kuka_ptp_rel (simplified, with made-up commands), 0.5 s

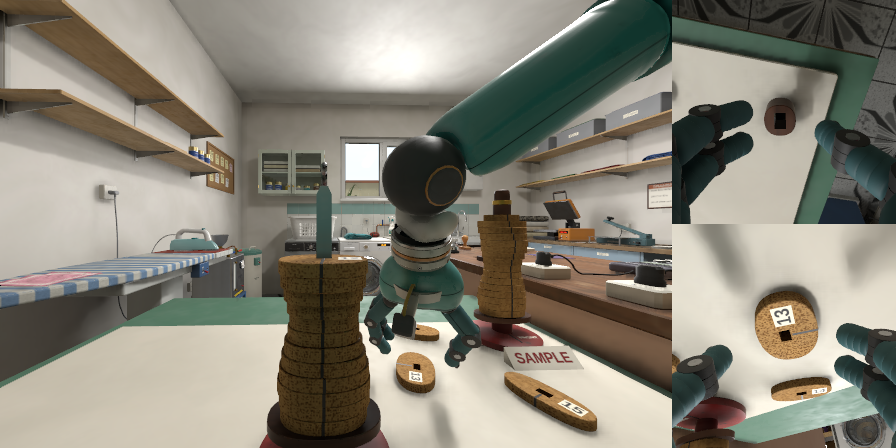R joints 127 50 -113 117 69 -65 38, 512 -118 68, 43 -14 -89, 45 89 8, 67, tips 0 -43 145, 12 41 146, -12 41 146. L joints 112 115 -108 131 94 -68 -46, 327 408 73, -1 -1 -100, -15 99 -1, 40, tips 0 29 146, 12 -28 146, -12 -28 146. Torso joints 426. Base. Head -1 0. Camera 192 -2 233, 100 -2 0, -2 -100 0

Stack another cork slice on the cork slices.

R: PTP_REL {A1 -1.12, A2 -0.33, A3 -0.28, A4 -1.83, A5 -0.60, A6 0.85, A7 -1.00}
R: GRIP(67.0)
L: PTP_REL {A1 -0.16, A2 -0.19, A3 -0.12, A4 -0.36, A5 0.18, A6 0.14, A7 -0.33}
L: GRIP(40.1)
